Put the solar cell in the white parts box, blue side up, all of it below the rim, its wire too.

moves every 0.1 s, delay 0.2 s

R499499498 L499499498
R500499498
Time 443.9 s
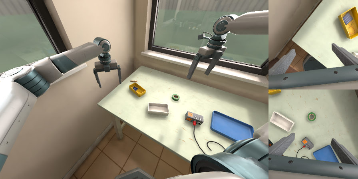C543 R599587375500600500595500530128e640506301 L457610381500600500595500531128e403553315

R502499496
R505501494500501500500
R509502490500502500500
R513505485500503500500e514518491 L500499499
R516508481499504501500e518524488
R517512478499504501500e521531486
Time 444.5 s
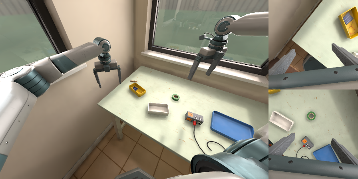C543 R602588373500600500596500529128e642509299 L457610381500600500595500531128e403553315

R516515477499504501500e522536485
R513519475498503501500e522542486
R509521475498503501500e521549488
R504524477499502502500e518553491
R499525479e515557494
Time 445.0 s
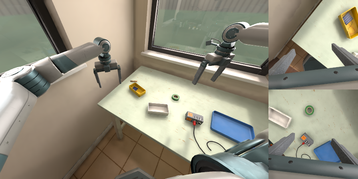C543 R608595365498600498597503524128e651524292 L457610381500600500595500531128e403553316

R493526482e511557498
R486525486500499501500e506556504
R481523490501499501500e501557509
R476521493501498501500
R474518495502497501500e495555514
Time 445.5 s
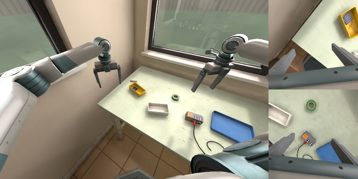C543 R605604360496600498597504523128e656546291 L457610381500600500595500531128e403553316

R472514498503496501500e490548519
R472510501503496500500e490538518
R473506502503496500500e487539521 L499499498
R475503503503497500500
R480502503503497500500
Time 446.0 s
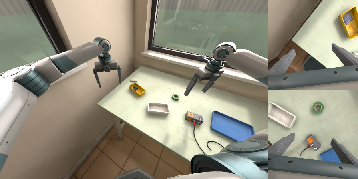C543 R595609360495600501596505528128e653563297 L457610381500600500595500531128e403553316

R485501502
R490500501
hold
R498499499501500500500
hold
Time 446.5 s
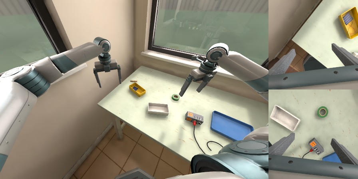C543 R590610361495600503595504530128e650570301 L457610381500600500595500531128e403553316

hold
hold
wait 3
R499497498
R499497497
hold
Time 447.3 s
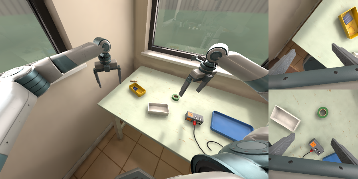C543 R590610361495600504595504530128e650570301 L457610381500600500595500531128e403553316

hold
hold
R492502503499502500460e491510513
R482505509499505500460e483521523
R467510519498509499460e469529541
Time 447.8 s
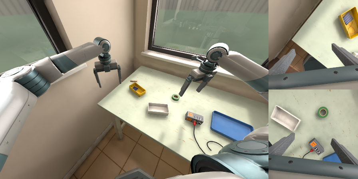C543 R589610361495600504595504530124e650570301 L457610381500600500595500531128e403553316

R453514527498513499461e459528552
R444517533497516498500e453521558
R439518535497517498500e452509558
R438518536497518499500e452499555
R438518536497518499500e453492551
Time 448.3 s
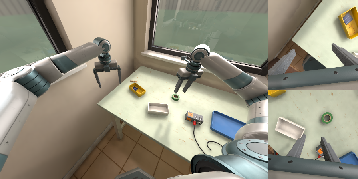C543 R571617372497600500599503511053e636579319 L457610381500600500595500531128e403553315

R438518536497518500500e452489548
R438519536497518500500e449491545
R438519536497518500500e445497542
R438519536498518500500e442497540
R438519536498518500500e439500537
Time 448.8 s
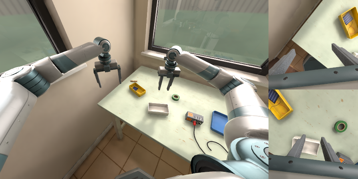C543 R550624384498600496599502490053e617576337 L458610381500600500595500531128e403553315

R438520537498518500500e436504533
R438520537497518501500e432507530
R437520536497518501500e429507527
R437520536497518501500
R437520535498518501500
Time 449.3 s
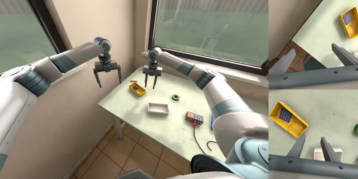C543 R524632400497600491594500465053e593576350 L458610381500600500595500531128e404553315

R439520534498517502500
R444518532498516502500
R455515526499513502500
R466511518499510501500
R480507510
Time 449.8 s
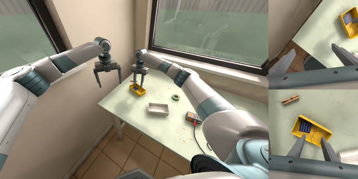C543 R505638412493599488585499447053e566577356 L458610381500600500595500531128e404553315

hold
hold
hold
hold
hold
R501507498501501501500
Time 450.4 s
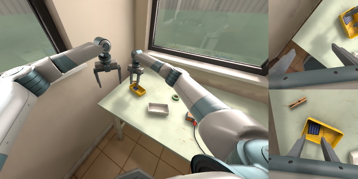C543 R500640415492599488582499443053e559577356 L458610381500600500595500531128e404553315

R502515498
R502526498
R500531499
R499530500
R498525500
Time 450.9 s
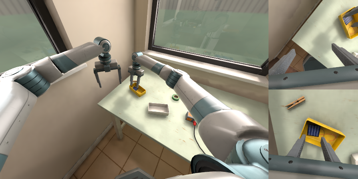C543 R500648415491599489582500442053e559581355 L458610381500600500595500531128e404553315

R499518499
R499511498
R500506498
hold
hold
